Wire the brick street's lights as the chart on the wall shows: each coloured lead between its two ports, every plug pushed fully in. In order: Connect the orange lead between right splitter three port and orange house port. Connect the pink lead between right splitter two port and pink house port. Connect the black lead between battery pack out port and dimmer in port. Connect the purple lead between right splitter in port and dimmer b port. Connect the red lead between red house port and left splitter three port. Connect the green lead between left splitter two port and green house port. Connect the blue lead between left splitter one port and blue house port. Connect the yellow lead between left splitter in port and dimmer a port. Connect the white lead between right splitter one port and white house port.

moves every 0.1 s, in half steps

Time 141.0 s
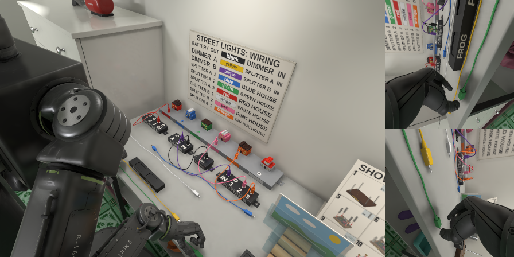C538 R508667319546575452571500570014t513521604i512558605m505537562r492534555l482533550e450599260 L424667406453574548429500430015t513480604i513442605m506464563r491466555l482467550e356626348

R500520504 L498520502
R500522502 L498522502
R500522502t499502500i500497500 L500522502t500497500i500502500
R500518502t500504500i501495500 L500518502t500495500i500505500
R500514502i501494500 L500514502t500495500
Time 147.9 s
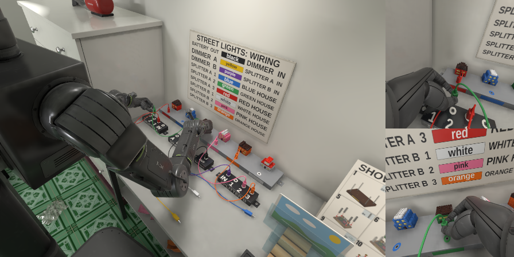C538 R515658459474567569594500535002t513527604i514547606m505538553r491536547l482535542e486624347 L451657486573567487483499402002t513471604i514451605m506462552r492465547l481465543e360622418

hold
R500498496
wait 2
R496500494 L498502492502500500500
R492502492500500502500 L496504486504500498500
R488504490 L496506482
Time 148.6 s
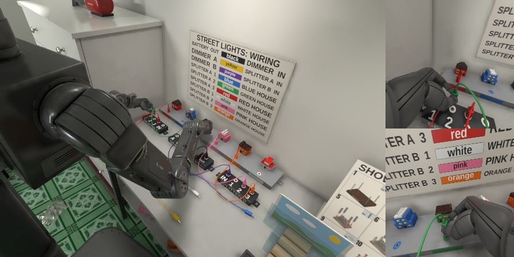C538 R514658458474567569594501535002t513527604i514547606m505538553r491536547l482535542e486624346 L451657485573567487483500402002t513471604i514451605m506462552r492465547l481465543e359623417

R488504492 L496508482504500498500
R492504494 L498510486
R496504496 L498510492
R498506498 L500510496
R498510498 L498510498
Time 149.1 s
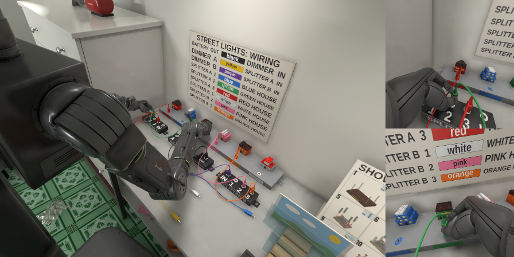C538 R513659458474567569594501535002t513527604i514547606m505538553r491536547l482535542e485625345 L451659483574566488483502402002t513471604i514451605m506462552r492465547l481465543e359624415

R498510498 L500510498
R500508498 L500508498
R500504498t502511497
hold
hold
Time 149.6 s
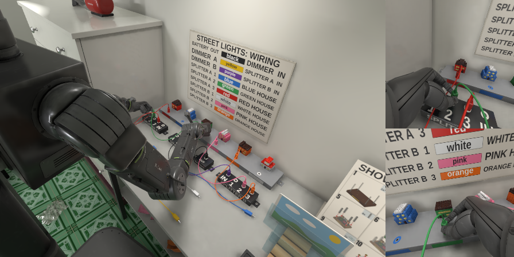C538 R513661457474567570594501535002t513527604i514547606m505538553r491536547l482535542e485625345 L451660483574566488483502402002t513471604i514451605m506462552r492465547l481465543e359624415

hold
hold
R498502498t502520493i503482492m500500501r500500501l500499501 L498502498t501481493i503519492m500500501l501501501
R496506498t504530485i506472483 L498504496t503470486i506529484
R496508498t505534481i507468479 L498506496t504467482i506533480r500499500
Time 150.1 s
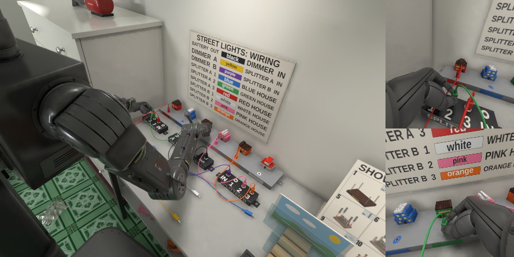C538 R513661458474567570594501535001t514528604i514546606m505538554r491536548l481535543e485625346 L451661483574566488483502402000t512470604i514452605m506462553r492465547l482465543e359624415

R498512498t505534481i507467479 L500508496
R498514498m500500499r500500499 L500512498t506467481i507533479l500499499
R498516498t504533482l501501499 L500514498m500500499
R498514500i508466478 L500516498
R498516500 L500516498
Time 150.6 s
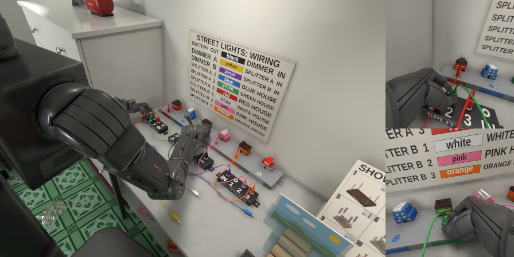C538 R513662457474566570594501535000t514530604i514547606m505538553r491536547l482535543e484625346 L451662483574566489483502402000t512469604i514452605m506462553r492464547l482465543e359624415

R498516500 L500514498
R498516498 L500514498
R498518498 L500516498
R498518500 L500518498
R498520500 L502520498
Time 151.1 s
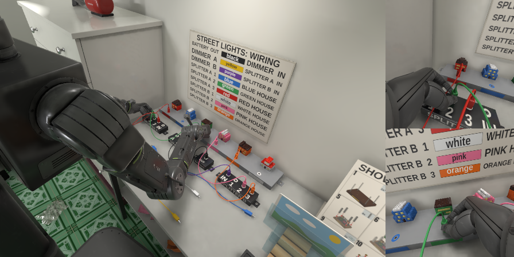C538 R513663457474566570594500534000t515529604i514547606m505538553r491536547l482535542e484625346 L451663483574566489483503402000t513469604i514451605m506462552r492464547l482465543e359624416

R498522500 L502522496
R498524500 L502522496
R498520500498500502500 L502522496
R498518498
R498518498
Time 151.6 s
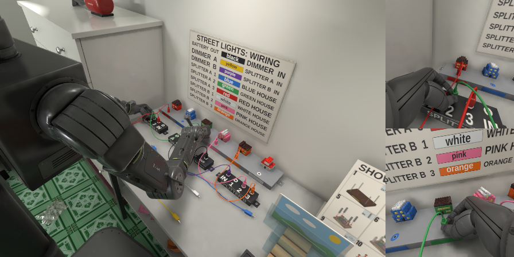C538 R513664457474566571594501535000t516529604i514547606m505538553r491536547l482535542e484625347 L451664483574566489483503402000t514469604i514451605m506462552r492464547l482465543e360624416

L500514496
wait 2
R498508498498500500500t501525488i506473485 L500506496500500502500t503468483
R498500498t500509497i502490496 L500500498500500500500t502477490i505525487m500500502r500501501l500501501
R498498498500500500500t500499500i500501500 L500498498t499494497i501507496m500501506r500501504l501502504
R498496498t500499500i500501500 L500498498500500500500t498507501i499493500m500502507r500502507l501502506
Rt500498500i499501500 L500498496t498509500i499491500m499501507l500501504
